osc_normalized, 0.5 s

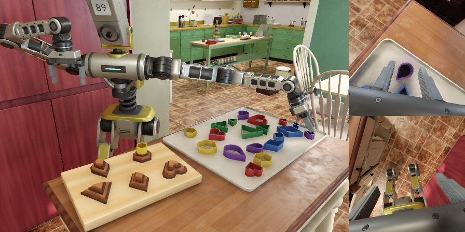R 325 -106 252, 0 0 -100, 0 -100 0, 110. L 167 891 57, 16 54 -83, 96 -29 0, 46. Base. Camera 1271 460 546, -91 -13 -40, -15 99 1

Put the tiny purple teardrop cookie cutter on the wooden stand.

[0.000, 0.000, 0.000, 0.000, 0.000, 0.000, -1.00, 0.006, 0.003, -0.109, 0.000, 0.000, 0.000, 0.17, 0.000, 0.000, 0.000]
